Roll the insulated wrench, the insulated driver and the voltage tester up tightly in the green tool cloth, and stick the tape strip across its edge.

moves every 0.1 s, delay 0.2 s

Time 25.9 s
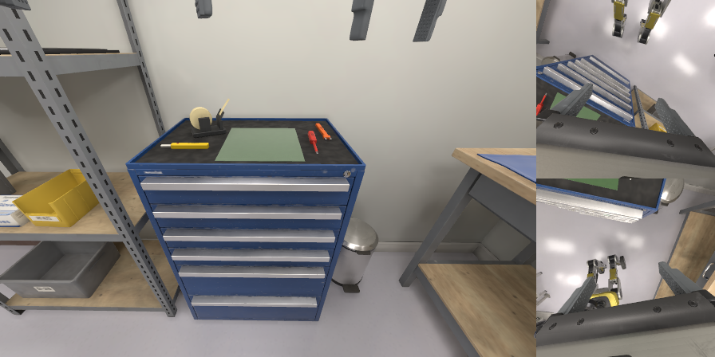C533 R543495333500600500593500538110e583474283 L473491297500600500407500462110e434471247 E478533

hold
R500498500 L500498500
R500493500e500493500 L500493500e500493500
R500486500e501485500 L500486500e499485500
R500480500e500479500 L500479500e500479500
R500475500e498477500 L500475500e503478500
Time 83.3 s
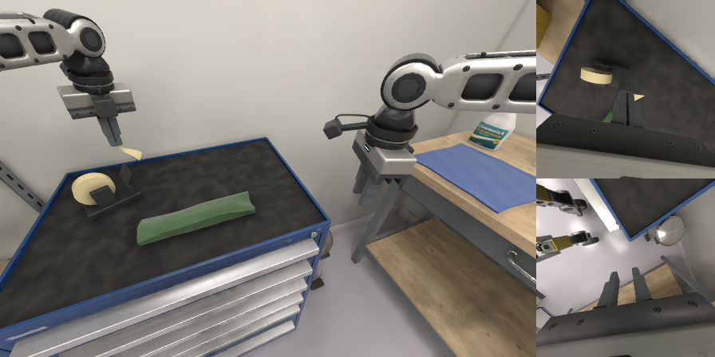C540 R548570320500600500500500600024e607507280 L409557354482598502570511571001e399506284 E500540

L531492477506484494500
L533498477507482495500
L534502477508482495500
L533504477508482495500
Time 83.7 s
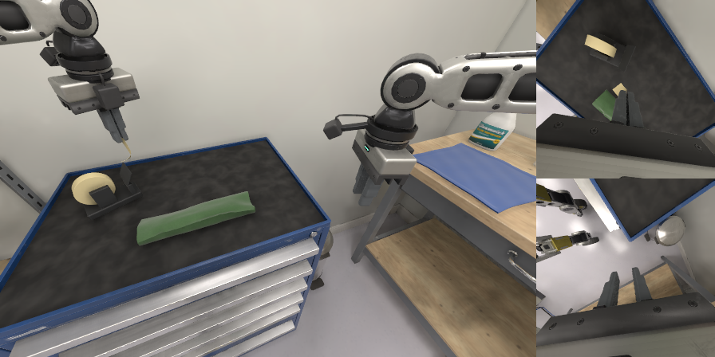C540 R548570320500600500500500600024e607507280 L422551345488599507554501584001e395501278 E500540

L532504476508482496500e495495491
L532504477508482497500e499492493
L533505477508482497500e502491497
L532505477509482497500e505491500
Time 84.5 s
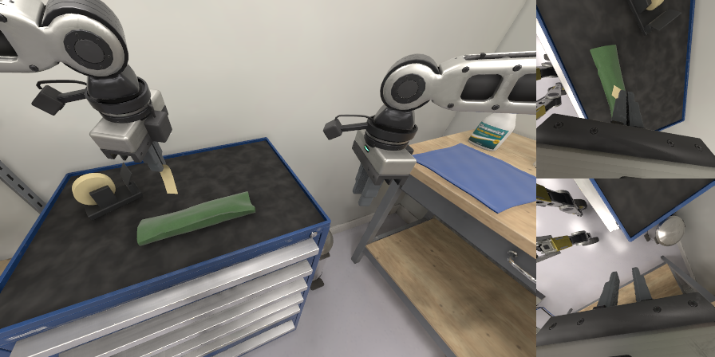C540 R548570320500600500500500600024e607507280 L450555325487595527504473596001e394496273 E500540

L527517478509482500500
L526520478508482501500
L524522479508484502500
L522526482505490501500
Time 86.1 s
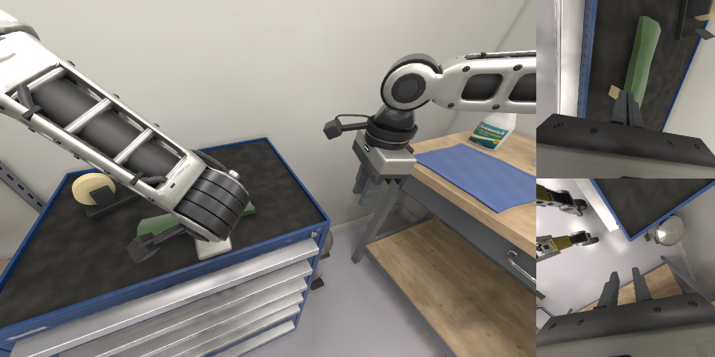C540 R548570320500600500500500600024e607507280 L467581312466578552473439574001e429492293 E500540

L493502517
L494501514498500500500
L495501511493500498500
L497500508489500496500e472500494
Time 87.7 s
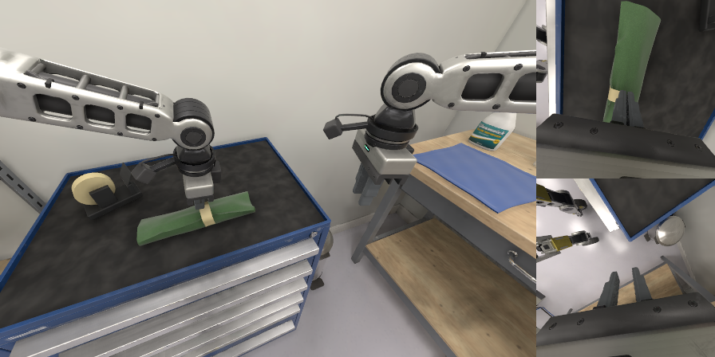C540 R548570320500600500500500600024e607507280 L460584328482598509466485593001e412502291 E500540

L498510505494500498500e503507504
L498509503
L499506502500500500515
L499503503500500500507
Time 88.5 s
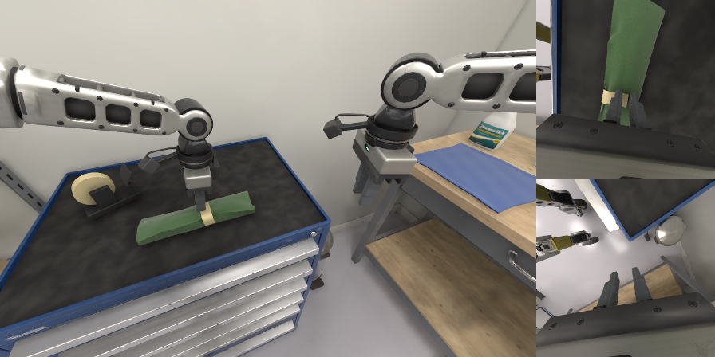C540 R548570320500600500500500600024e607507280 L459589331487599495466500594018e412508294 E500540

L500501510502500497500
L499502510502500496500
L500502509502500495500
L500503507502500495500
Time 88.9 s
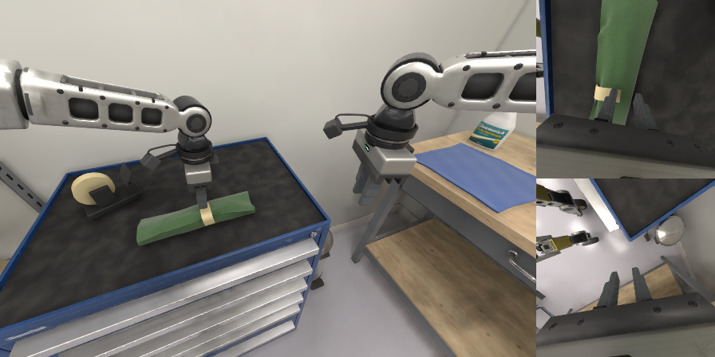C540 R548570320500600500500500600024e607507280 L459589335490599497466500594029e412509294 E500540

L499504507502500496500
L498504506501500496500
L498503506501500496500
L499501503501500497500
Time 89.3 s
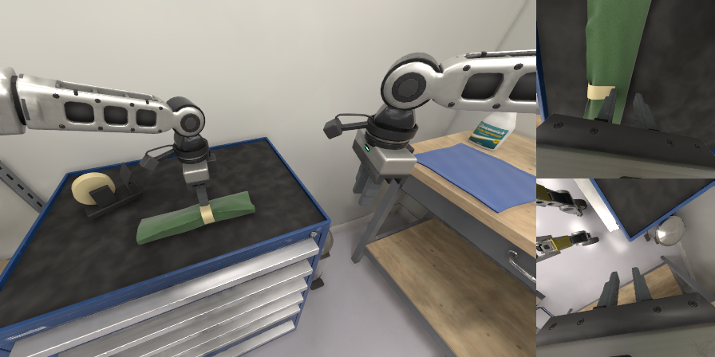C540 R548570320500600500500500600024e607507280 L459590339496600499466500594029e410512294 E500540

hold
L500500500
hold
L500499500
L501490499
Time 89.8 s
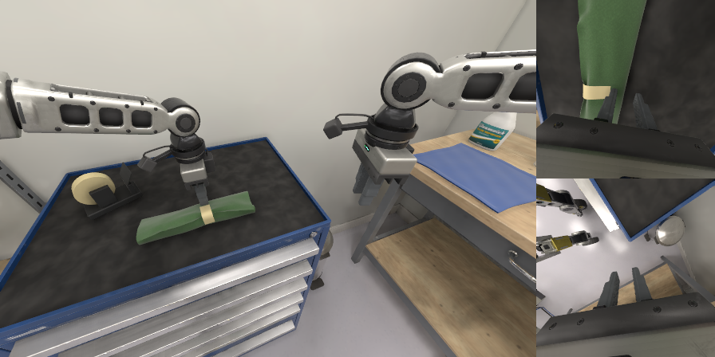C540 R548570320500600500500500600024e607507280 L458591340500600500466500594029e408513293 E500540

L503481495501500500492e499487496
L507481484503500501500
L510487473505500502482
L510495470506500503500
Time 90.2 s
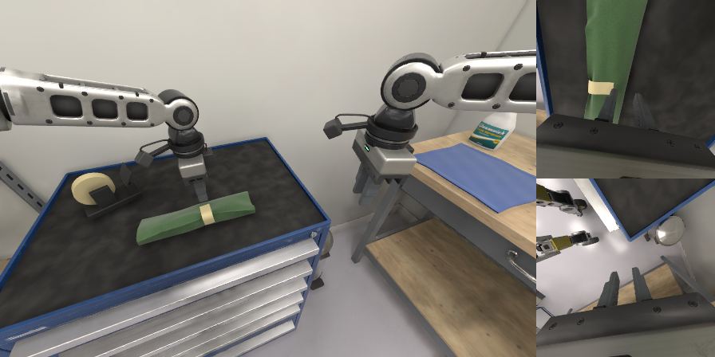C540 R548570320500600500500500600024e607507280 L459586338500600501466499594021e408511292 E500540

L509502473506500502500
L507509482505500502500
L504513490504500502500
L502512495e504499502
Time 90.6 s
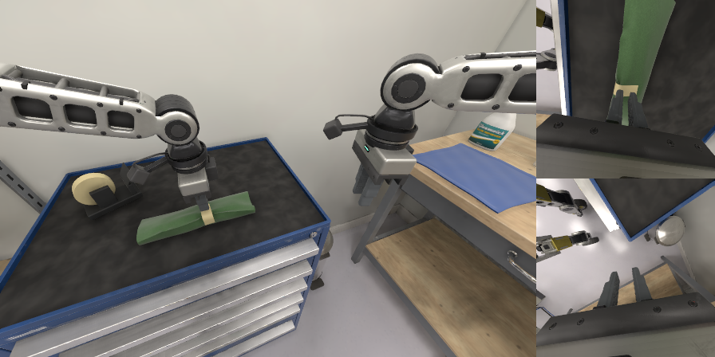C540 R548570320500600500500500600024e607507280 L464585326497599510466489593010e406506289 E500540

L502508495501500500503
L503506492505500501500
L504506490508500503494
L503507492508500503500
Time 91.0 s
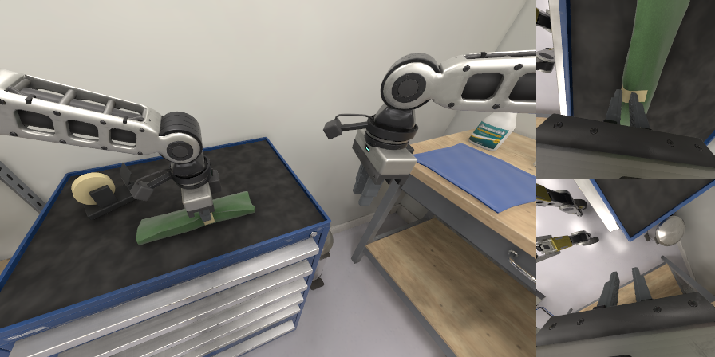C540 R548570320500600500500500600024e607507280 L465589324495599514466485593013e407505289 E500540

L501509497506500502500
L500510500
L500510500
L500508500
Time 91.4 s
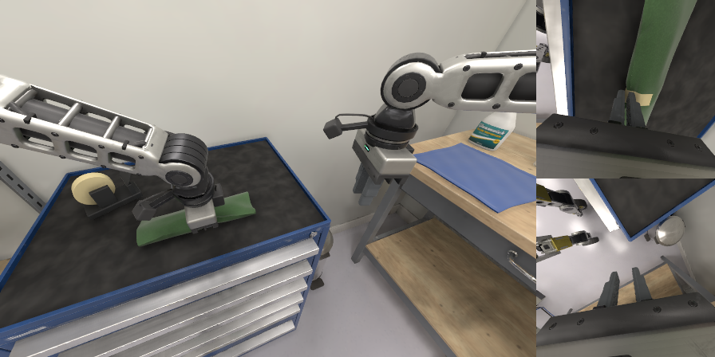C540 R548570320500600500500500600024e607507280 L466592321491597525467474591005e409504290 E500540

L500507499
L502504493
L504500488
L503498491
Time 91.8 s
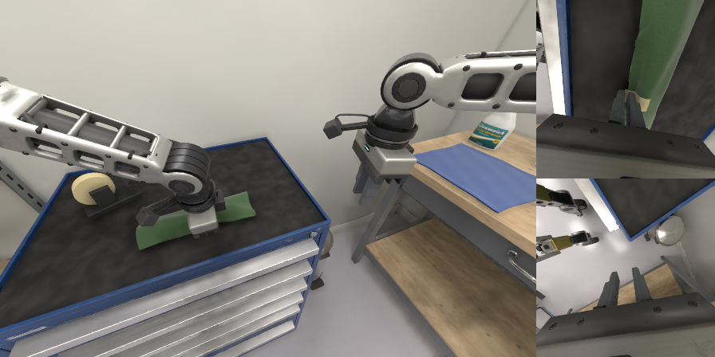C540 R548570320500600500500500600024e607507280 L466595321491597524467474591005e410506292 E500540

hold
L500500500
hold
L500498500
L500486497
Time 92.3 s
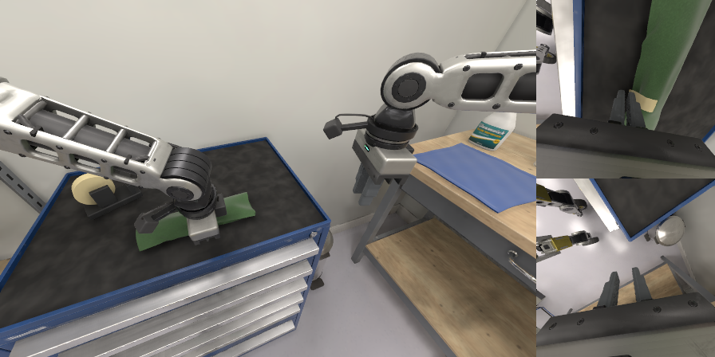C540 R548570320500600500500500600024e607507280 L467595318491597525467474591005e410506292 E500540

L498472494500500500512e494482489
L489463489
L477461485500500500517
L465467483
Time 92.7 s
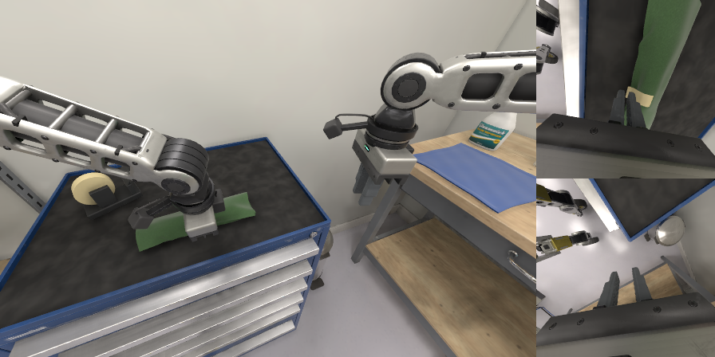C540 R548570320500600500500500600024e607507280 L466589316491597524467474591017e409502289 E500540

L459474483500500500511
L461480484
L468484487e468516466
L481491493499500501500e482514481
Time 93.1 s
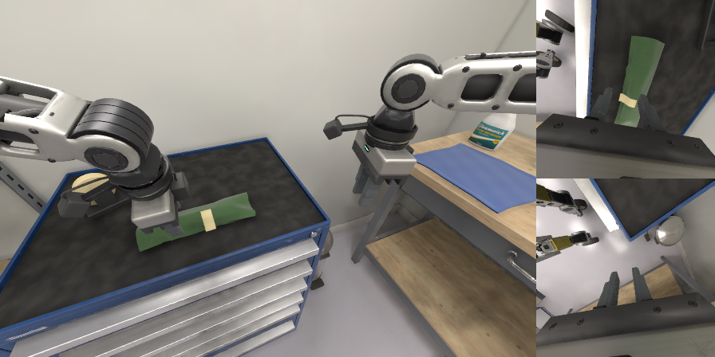C540 R548570320500600500500500600024e607507280 L453575310492596525467474591045e393499274 E500540

L493497498
hold
hold
hold
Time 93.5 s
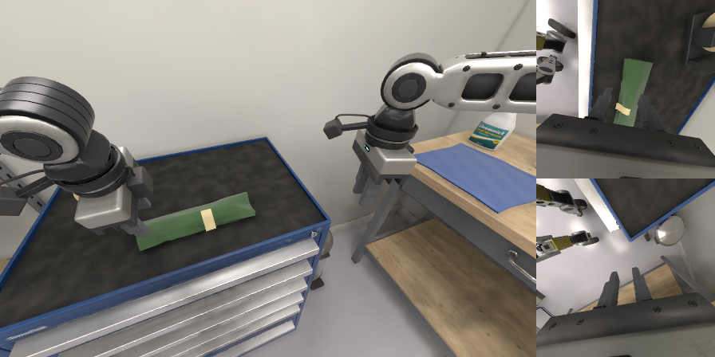C540 R548570320500600500500500600024e607507280 L445570306492597524467474591045e384503264 E500540

hold
hold
hold
hold
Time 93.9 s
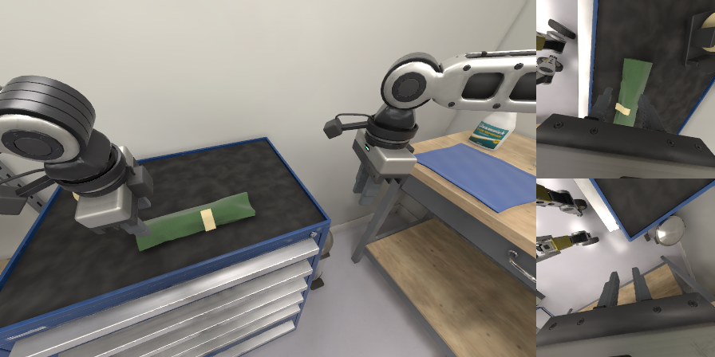C540 R548570320500600500500500600024e607507280 L445570306491597524467474591045e384503264 E500540

hold
hold
hold
hold
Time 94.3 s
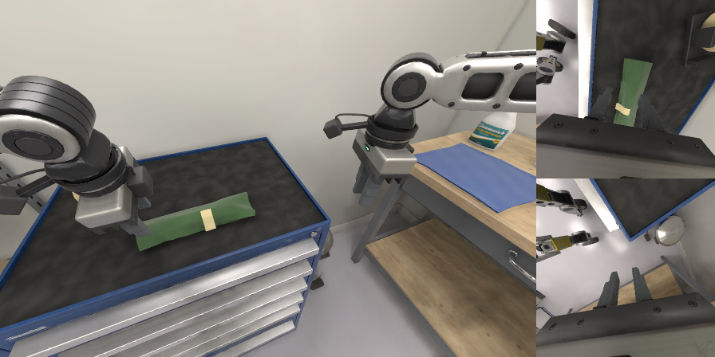C540 R548570320500600500500500600024e607507280 L444570306491597524467474591045e384503264 E500540

done
